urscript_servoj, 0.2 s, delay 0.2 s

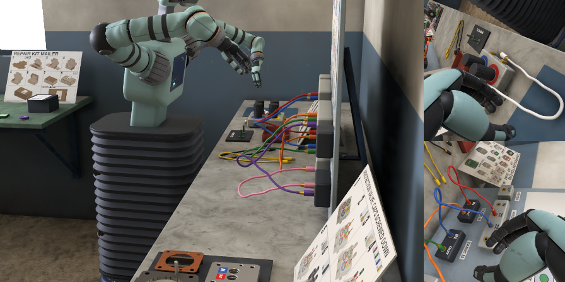R joints 79 127 -61 107 160 -62 -71, 433 -451 385, 59 -20 -79, 33 95 0, 27, tips 12 19 104, 18 59 105, 3 59 105. L joints 112 110 -137 72 -55 90 13, 349 604 146, 26 10 -96, 5 99 12, 28, tips 13 -19 105, 18 -59 105, 4 -59 105. Torso joints 213. Base. Camera 688 -2131 659, -20 94 -28, 98 20 -2
servoj([1.3817, 2.2214, -1.0577, 1.8613, 2.7977, -1.0797, -1.2401]) # right
rq_move(169) # right
set_thumb([0.012, 0.019, 0.104]) # right
set_index([0.018, 0.059, 0.105]) # right
set_middle([0.003, 0.059, 0.105]) # right
servoj([1.9529, 1.9284, -2.3830, 1.2507, -0.9580, 1.5718, 0.2302]) # left
rq_move(167) # left
set_thumb([0.013, -0.019, 0.105]) # left
set_index([0.018, -0.059, 0.105]) # left
set_middle([0.004, -0.059, 0.105]) # left
set_torso([0.213])
set_base([0.000, 0.000, 0.0000])

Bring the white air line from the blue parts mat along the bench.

servoj([1.3820, 2.2232, -1.0626, 1.8638, 2.7990, -1.0762, -1.2450]) # right
rq_move(167) # right
servoj([1.5182, 1.7629, -2.1817, 1.1893, -0.8019, 1.3922, 0.1699]) # left
set_thumb([0.013, -0.019, 0.104]) # left
set_index([0.018, -0.060, 0.105]) # left
set_torso([0.215])
